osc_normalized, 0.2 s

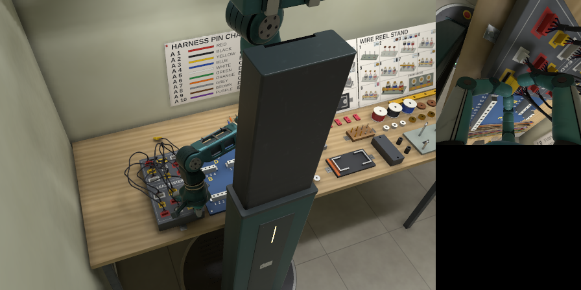R 50 182 838, 33 -2 -94, 94 -1 33, 18, tips 0 -3 129, 22 12 140, -21 12 140. Base. Camera -630 386 1924, 61 -26 -75, -38 -93 2

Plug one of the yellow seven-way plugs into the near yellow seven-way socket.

[-0.011, 0.000, -0.025, 0.001, -0.058, -0.002, 0.97, 0.000, 0.000, 0.000, 0.000, 0.000, 0.000, 0.000, 0.000, 0.000, 0.000, 0.000, 0.000]
